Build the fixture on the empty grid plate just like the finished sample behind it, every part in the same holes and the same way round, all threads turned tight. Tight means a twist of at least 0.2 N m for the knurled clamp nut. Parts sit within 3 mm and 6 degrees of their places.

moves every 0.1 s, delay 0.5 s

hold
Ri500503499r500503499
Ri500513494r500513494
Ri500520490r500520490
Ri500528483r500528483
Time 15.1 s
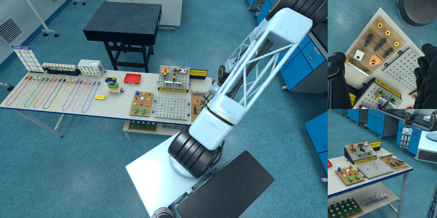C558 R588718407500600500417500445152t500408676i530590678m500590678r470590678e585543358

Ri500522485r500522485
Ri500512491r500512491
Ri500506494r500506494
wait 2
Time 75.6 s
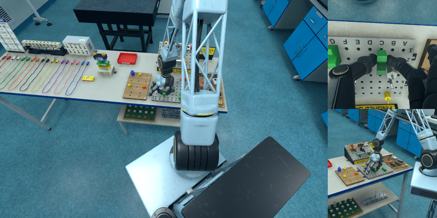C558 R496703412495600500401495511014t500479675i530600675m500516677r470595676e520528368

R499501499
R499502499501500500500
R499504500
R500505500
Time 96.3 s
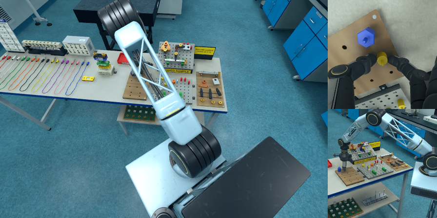C558 R446709467503600504559495581021t500477676i530619662m500521678r470625657e460563378

R517472488t500518493i500495504r500492506
R531478479i500497502r500492506
R542488472i500498501r500492506
R548494468i500498501r500492505
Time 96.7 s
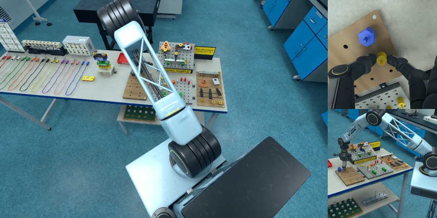C558 R447705467503600504559495581017t500477675i530616665m500517677r470620661e460561376

R549499467i500497502r500494504
R548501467i500495503r500498501
R543506471r500497502
R535511477
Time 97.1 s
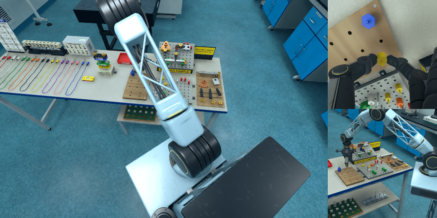C558 R458696459503600505559495581016t500478675i530609669m500518677r470611668e467548371

R524517484i500497501
R513519491
R506515496i500497502r500500499
R502507499i500495502r500501499
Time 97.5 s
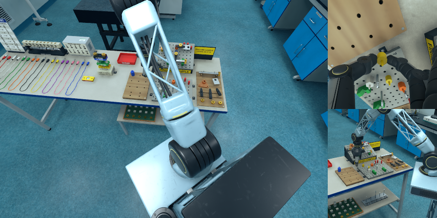C558 R475696448503600505559494581016t500478675i530606672m500518677r470606671e476539368

Rr500499500
Ri500498501r500496502
Ri500497501
hold
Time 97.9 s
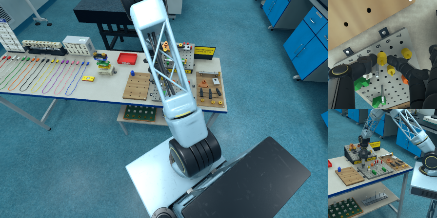C558 R483702442503600504559495581016t500478675i530602673m500518677r470603673e480540370

R500500500500500501500r500497501
R500501501
R500503501500500501500r500497501
R499505500r500497501
R499506500
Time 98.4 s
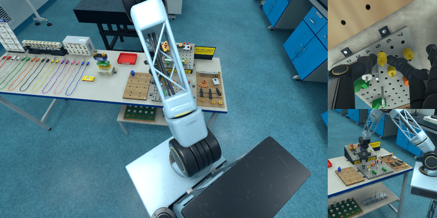C558 R484703442503600504559495581016t500478675i530595676m500518677r470600674e479540371

R500505500
R501505500
R501508500
R501509500
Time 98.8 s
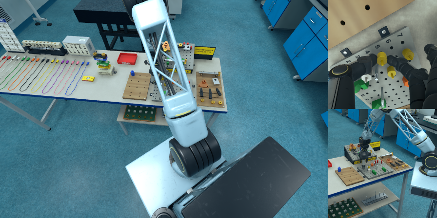C558 R484704442502600504559496581016t500478675i530594676m500518677r470597675e480541372

R500500500
hold
hold
hold
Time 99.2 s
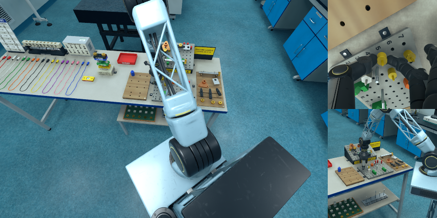C558 R483705442502600504559495581016t500479674i530594676m500518677r470595676e481541373

hold
hold
R501500500
R501498500
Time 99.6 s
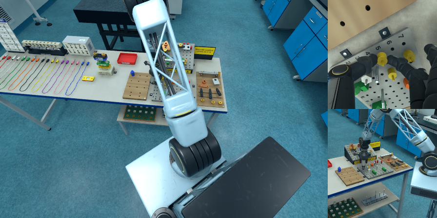C558 R483705442502600504559496581016t500479674i530594676m500518677r470595676e481541372

hold
R500499500501500498500
R500501499502500497500
R499503499
R500505500
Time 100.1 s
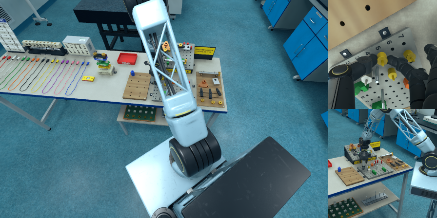C558 R484705442502600504559496581016t500479674i530594676m500518677r470595676e481541372

R501506501500500499500
R500506500
R499505500
R500504500
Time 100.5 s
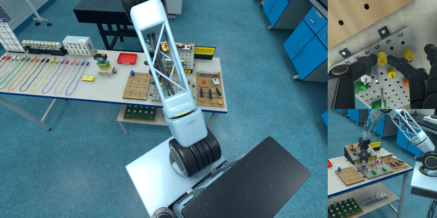C558 R484705442504600506559493581016t500479674i530594676m500518677r470595676e478541371

R500503500
hold
hold
hold
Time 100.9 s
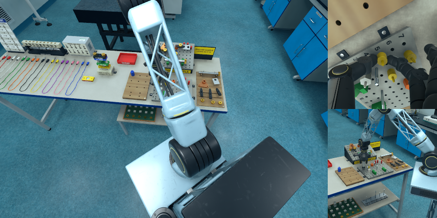C558 R484708442505600506559492581016t500479674i530594676m500518677r470595676e477543372

R500501500t500509497m500485494
Rt500501500m500498500
Rt500499500m500501500
hold
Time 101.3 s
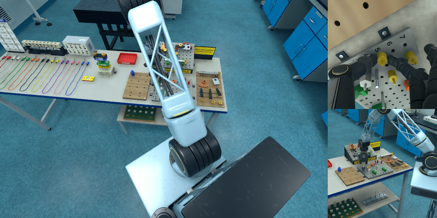C558 R484709442505600506559492581016t500479674i530594676m500518677r470595676e477544372

R500500500t500499500
R500497500m500500499
R500492500t500495500m500504500
R499485501t500489500i500514492m500511500r500514493
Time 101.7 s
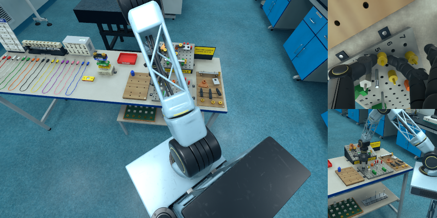C558 R484709442505600506559492581020t500477675i530594676m500520678r470595676e477544373

R494476503t500487501i500520489m500513501r500520489
R485470508t500492501i500520488m500509501r500522486
R469473515i500517488r500516489
R455480523i500512491m500501500r500511491
R444490529499500501500
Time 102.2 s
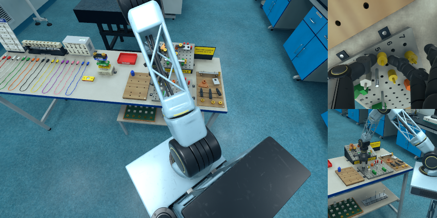C558 R484707442505600506559492581025t500475675i530595676m500522677r470595676e477542371

R440496530i500504497r500502498
R440500530499500501500i500501499r500505496
R440501530r500505496
R444501528500500501500r500504496
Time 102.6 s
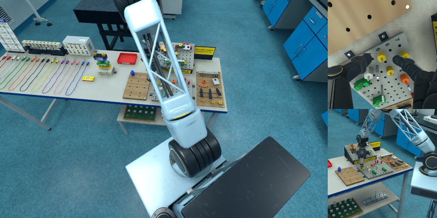C558 R473695448505600506559492581045t500465676i530620660m500533678r470622660e472540366

R452502525500500502500i500502498
R465507518r500502498
R477512512r500503497
R489510506
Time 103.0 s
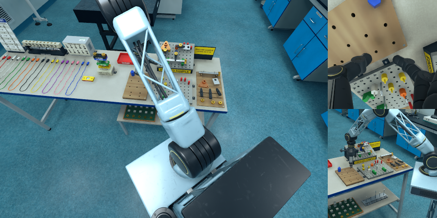C558 R448694460504600504559494581045t500465676i530623658m500533678r470623658e461551369

Rr500504496
R501499500
hold
hold
